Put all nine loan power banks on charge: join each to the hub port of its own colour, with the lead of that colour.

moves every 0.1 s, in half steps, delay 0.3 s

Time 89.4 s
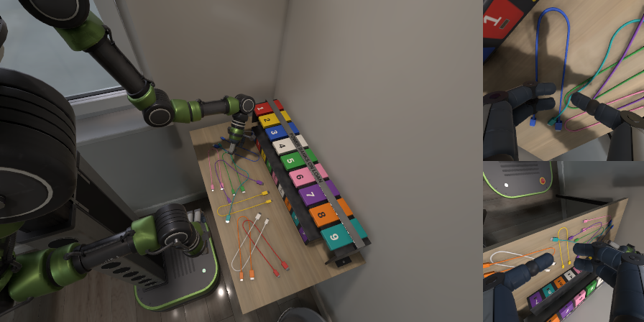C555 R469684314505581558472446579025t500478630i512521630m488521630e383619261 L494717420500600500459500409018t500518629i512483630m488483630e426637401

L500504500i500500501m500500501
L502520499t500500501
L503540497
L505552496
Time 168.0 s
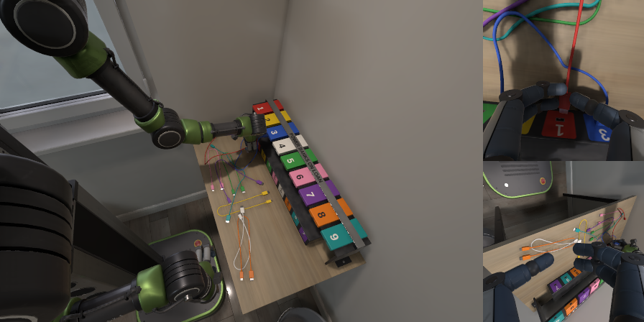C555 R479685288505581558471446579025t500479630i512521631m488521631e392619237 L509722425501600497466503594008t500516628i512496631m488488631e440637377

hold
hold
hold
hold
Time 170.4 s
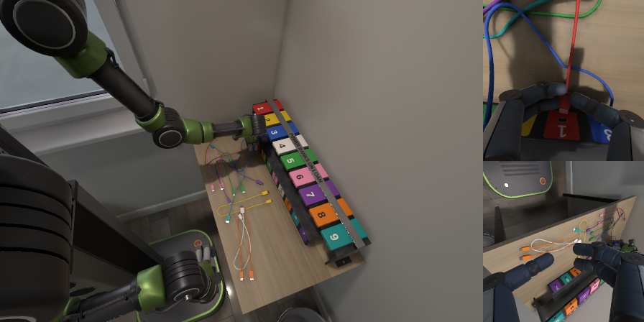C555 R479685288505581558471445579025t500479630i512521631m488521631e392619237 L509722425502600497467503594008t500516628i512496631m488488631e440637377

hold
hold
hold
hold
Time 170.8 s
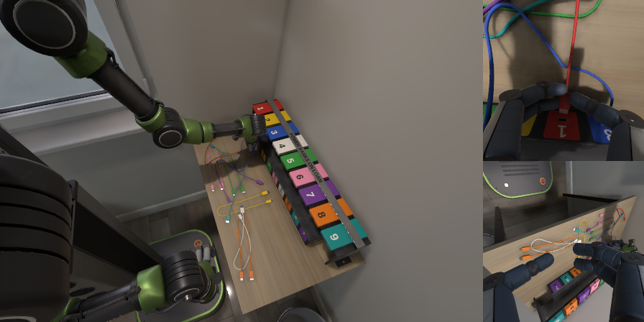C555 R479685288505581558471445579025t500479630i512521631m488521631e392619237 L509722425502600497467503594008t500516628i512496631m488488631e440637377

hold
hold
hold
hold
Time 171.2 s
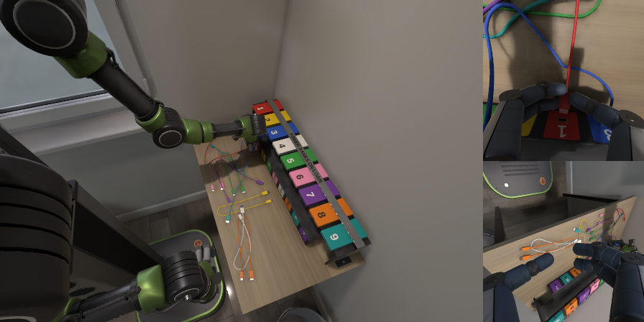C555 R479685288505581558471445579025t500479630i512521631m488521631e392619237 L509722425502600497467503594008t500516628i512496631m488488631e440637377

hold
hold
hold
hold
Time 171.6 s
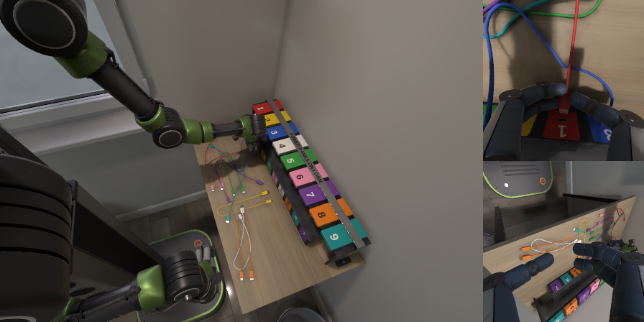C555 R479685288505581558471445579025t500479630i512521631m488521631e392619237 L509722425502600497467503594008t500516628i512496631m488488631e440637377

hold
hold
hold
hold
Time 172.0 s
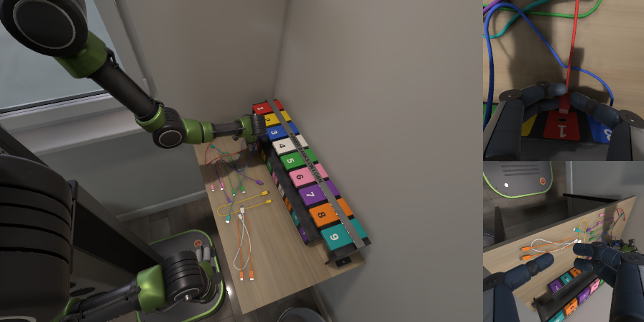C555 R479685288505581558471445579025t500479630i512521631m488521631e392619237 L509722425502600497467503594008t500516628i512496631m488488631e440637377

hold
hold
hold
hold
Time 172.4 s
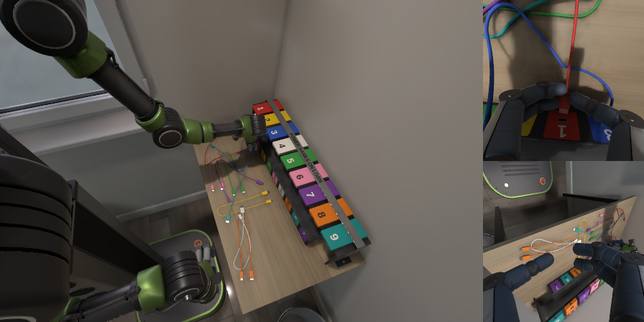C555 R479685288505581558471445579025t500479630i512521631m488521631e392619237 L509722425502600497467503594008t500516628i512496631m488488631e440637377

hold
hold
L504498501490500503500
L507498502481500506500
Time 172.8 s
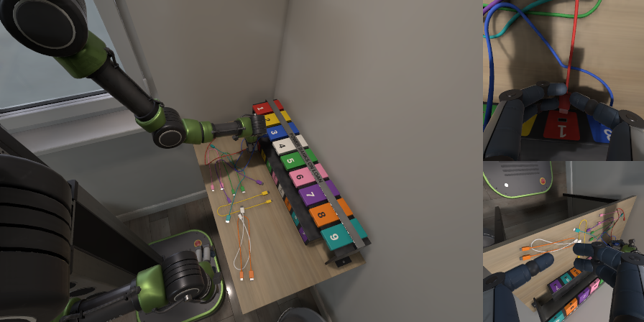C555 R479685288505581558471445579025t500479630i512521631m488521631e392619237 L509722425502600497467503594008t500516628i512496631m488488631e440637377

L512496505474502505500
L510496505474502505500
L510496505481500506500
L509498503490500503500
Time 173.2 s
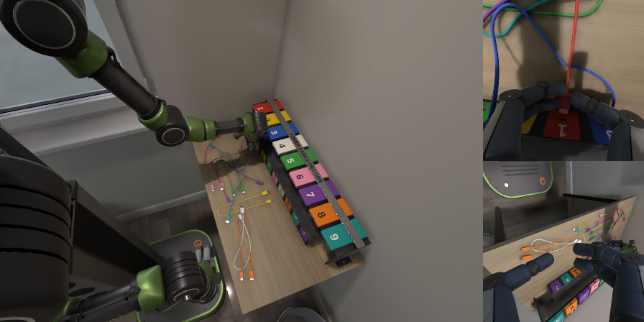C555 R478685288505581558471445579025t500479630i512521631m488521631e392619237 L510722425499599489467511594008t500516628i512496631m488488631e443635380

L509498502
L506500500
L507500502
L507502502
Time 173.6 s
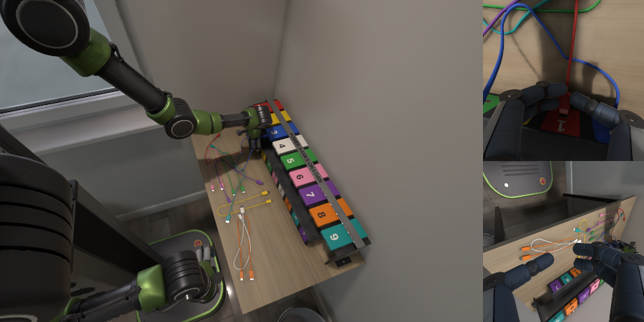C555 R479685289505581558471446579025t500479630i512521631m488521631e392619237 L512722426497598480467518593008t500516628i512496631m488488631e448632383

hold
L504500501
L504498501501500496500
L507496502503500491500
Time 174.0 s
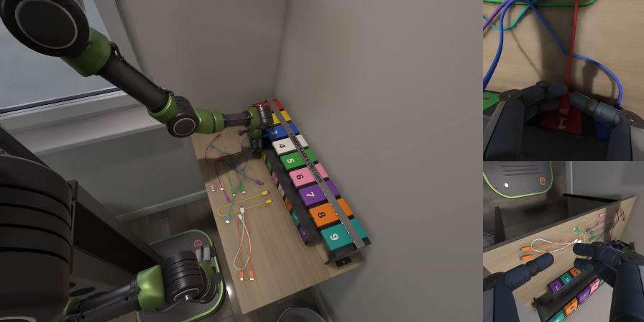C555 R479685288505581558471445579025t500479630i512521631m488521631e392619237 L514722426497598480467518593008t500516628i512496631m488488631e450631384

L507496502506500484500
L509496503508500479500
L509494503509500474500
L512494505511500474500
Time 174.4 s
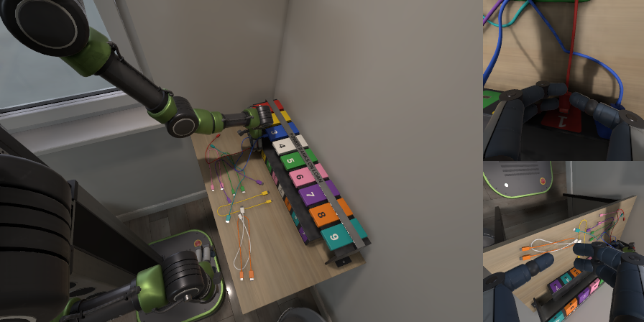C555 R478685288505581558471445579025t500479630i512521631m488521631e392619237 L514722426501598482468518593008t500516628i512496631m488488631e448632383

L514494504509504474500
L516494504508508477500
L518494503504512484500
L520494505503512491500
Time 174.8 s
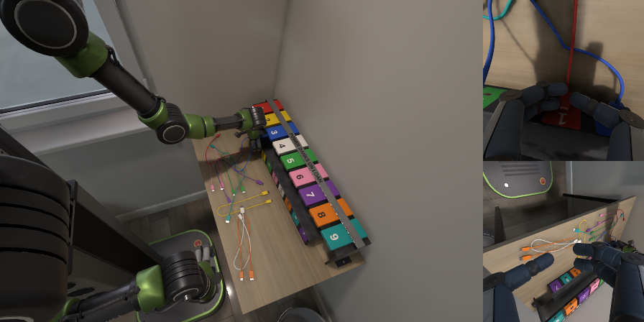C555 R478685288505581558471445579025t500479630i512521631m488521631e392619237 L515722427515598487470517594007t500517628i512496631m488488630e440636379

L523496506501510496500
L524496505501508498500
L524494505
hold
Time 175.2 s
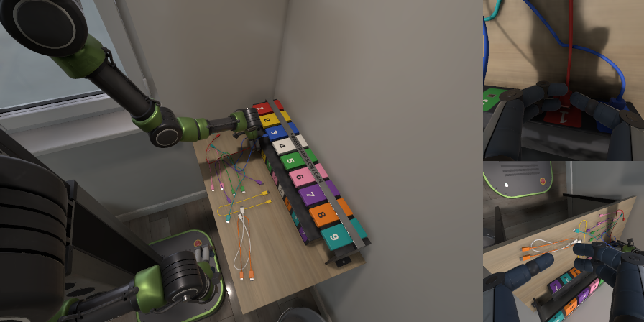C555 R478685288505581558471446579025t500479630i512521631m488521631e392619237 L515722427520597487477517596007t500517628i512496630m488490629e437637378

hold
L511496501
L504496499t500496499
L501496498t500498500i500499500m500499501
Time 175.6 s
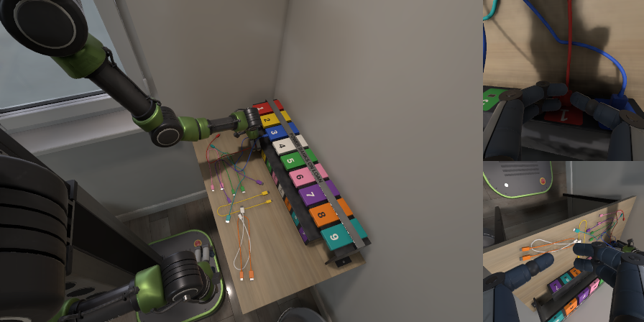C555 R478685288505581558471446579025t500479630i512521631m488521631e392619237 L516722427520597487479517596007t500517628i512496630m488490629e437637379

L499496496t500499500i500493500m500495501
Lt500502500i500486500m500491501
Lt500503500i500485500
Li500489500m500494501
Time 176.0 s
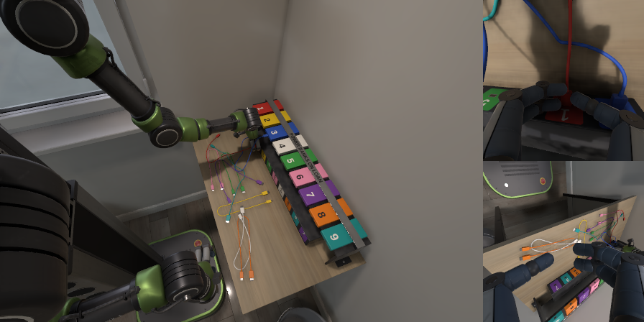C555 R478685289505581558471446579025t500479630i512521631m488521631e392619237 L516722427520597487479517596009t500518629i512494630m488489629e436638378

Lt500502500i500495500
hold
L498498499502498499500t500499500
L495486497508494500500t500499500
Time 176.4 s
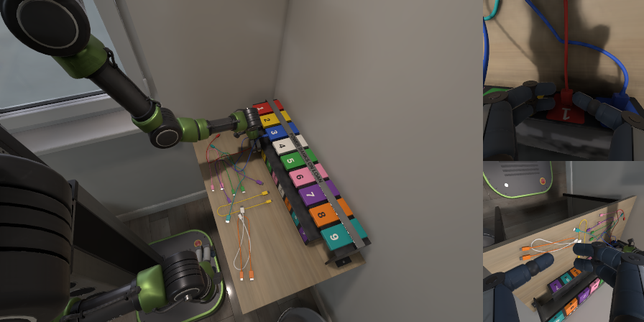C555 R479685288505581558471445579025t500479630i512521631m488521631e392619237 L516721427521597487480517596023t500521629i512481630m488481631e436638378

L494474495516486499500t500501500i500499500m500499500
L492460494523480500500t500501500
L491454492527478500500
L494464495521484500500m500499500
hold
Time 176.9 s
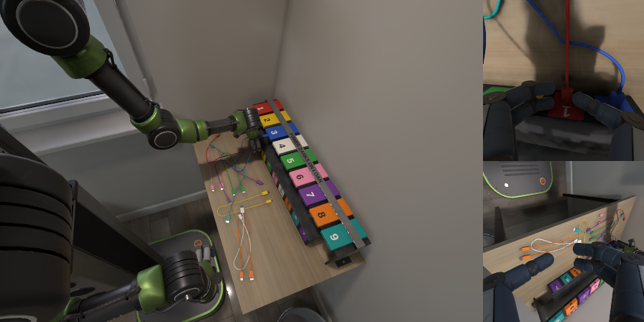C555 R479685289505581558471446579025t500479630i512521631m488521631e392619237 L516719426521598494475511596023t500521629i512480630m488481631e433639375

Lm500499500
L498498499
hold
hold
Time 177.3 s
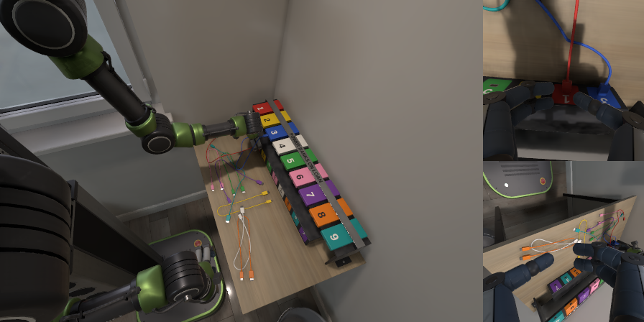C555 R478685288505581558471445579025t500479630i512521631m488521631e392619237 L515714426521597507466501594025t500521629i512480630m488480631e432639373

L496466499501492502500
L494430502499486504500
L492396502498480507500
L488384503496476507500
L478386509497474509500
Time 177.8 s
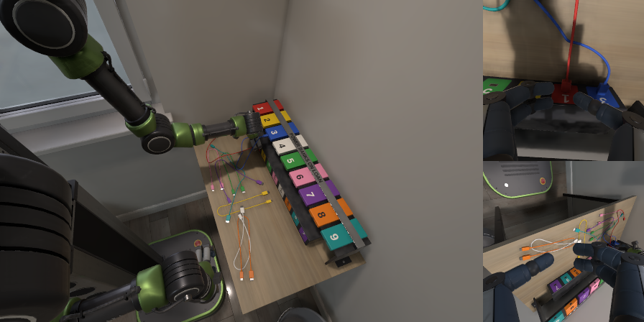C555 R479685289505581558471446579025t500479630i512521631m488521631e392619237 L514711426520598508464500593025t500521629i512480630m488479631e431639373

L461400516495474510500
L438446529494474508500m500500499
L413498538494474508500
L398536545494474508500
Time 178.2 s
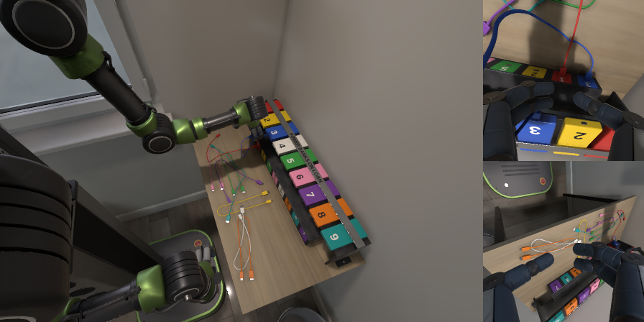C555 R479685288505581558471445579025t500479630i512521631m488521631e392619237 L512692427514599508451500587025t500521629i512480630m488479631e433639374

L393548548494474508500
L393552546494474508500
L395554546494474508500
L398558545494476508500
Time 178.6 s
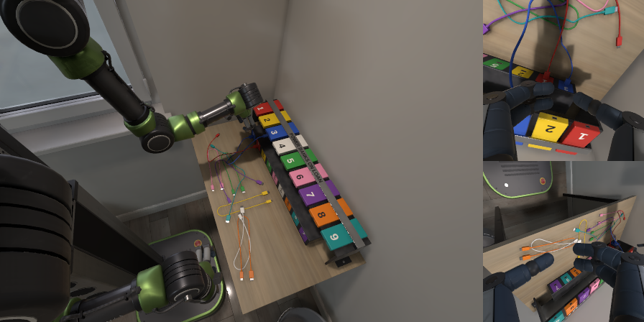C555 R479685288505581558471445579025t500479630i512521631m488521631e392619237 L497691434509599506438500578025t500521629i512480630m488479630e427640374

L404562543494476508500
L417566537494478508500
L435568527495480506500
L459566518
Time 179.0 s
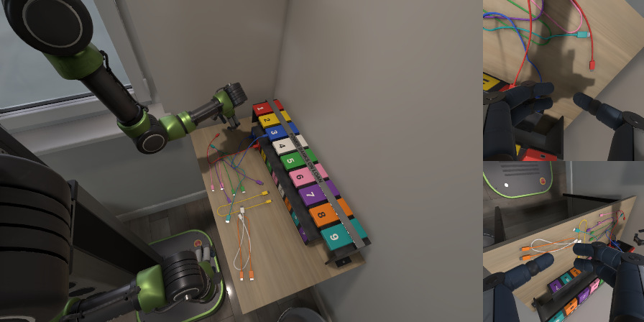C555 R478685288505581558471445579025t500479630i512521631m488521631e392619237 L479701442504600503427501568025t500521629i512480630m488479630e423641374

L479558508
L492538502500498500500
hold
hold
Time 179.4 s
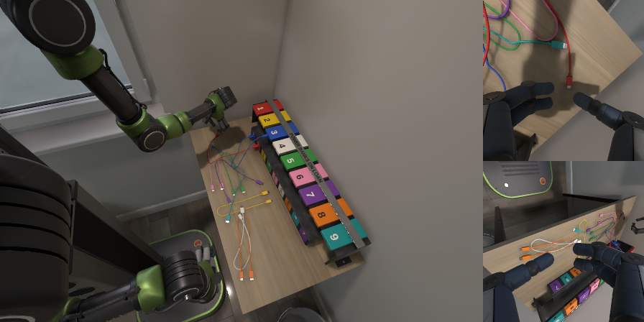C555 R478685289505581558471446579025t500479630i512521631m488521631e392619237 L468713447500600500420500560025t500521629i512480630m488479630e423641376

hold
L498512501500496500500
L499526504501494502500
L498538507501492502500
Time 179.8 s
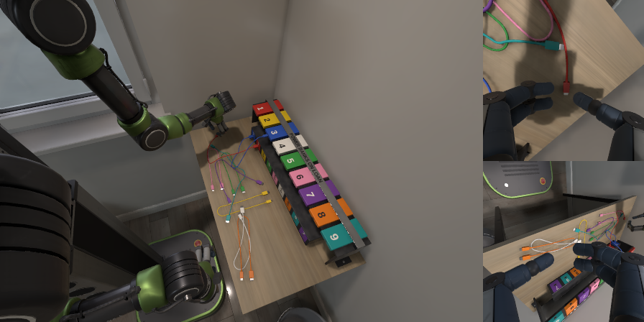C555 R478685288505581558471446579025t500479630i512521631m488521631e392619237 L467717447500600500419500559025t500521629i512480630m488479630e423640377

L498540507500492500500
L497538503500494500500
L498534501500496500500
L498530499
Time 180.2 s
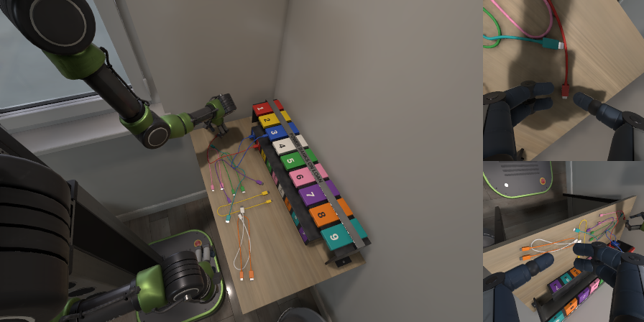C555 R478685288505581558471446579025t500479630i512521631m488521631e392619237 L467723448500600500417500556025t500521629i512480630m488479630e425640379

L499524498
L499516498
hold
Lt500497501i500504500m500504500
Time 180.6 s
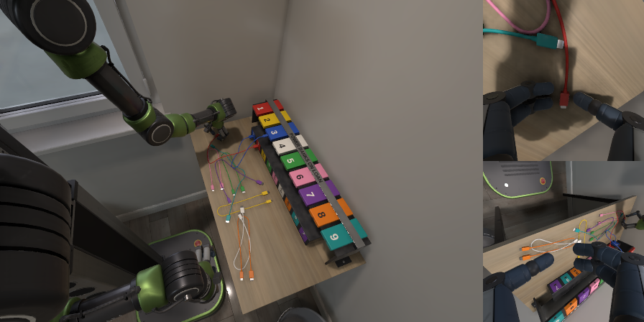C555 R478685288505581558471446579025t500479630i512521631m488521631e392619237 L467728449499600500416499554025t500521629i512480630m488479630e427639381

Li500505500
Lm500504500
L499506498t500497501i500505500m500505500
Lt500497501i500505500
